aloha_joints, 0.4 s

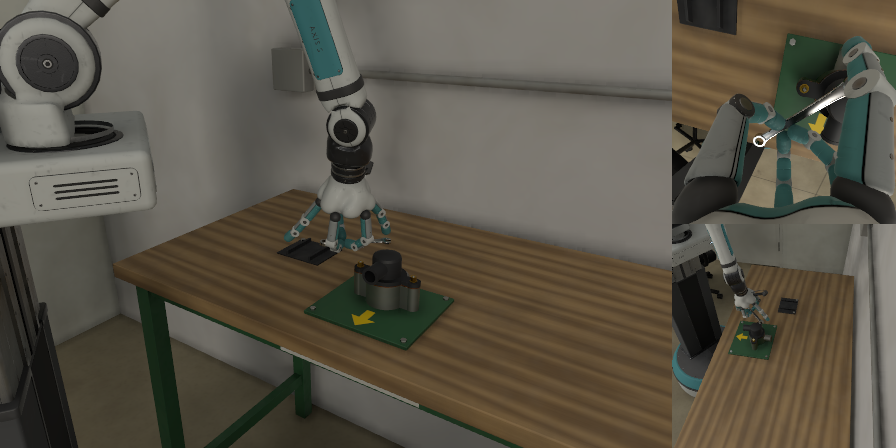R joints -2 38 122 40 22 62, 489 77 125, 2 24 -97, -13 -96 -24, 9, tips 0 -12 132, 93 -30 143, 7 10 133, -8 10 132, -99 -32 141. Torso joints 866. Base. Camera 159 -820 546, 31 88 -37, 94 -34 -1
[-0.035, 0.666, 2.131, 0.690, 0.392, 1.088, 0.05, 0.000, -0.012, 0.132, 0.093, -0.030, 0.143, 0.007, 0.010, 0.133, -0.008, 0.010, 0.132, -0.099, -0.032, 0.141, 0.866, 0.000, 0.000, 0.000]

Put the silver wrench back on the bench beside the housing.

[0.072, 0.776, 1.850, 0.373, 0.607, 1.008, 0.00, 0.000, -0.008, 0.129, 0.093, -0.030, 0.143, 0.007, 0.008, 0.131, -0.008, 0.008, 0.131, -0.102, -0.033, 0.138, 0.866, 0.000, 0.000, 0.000]
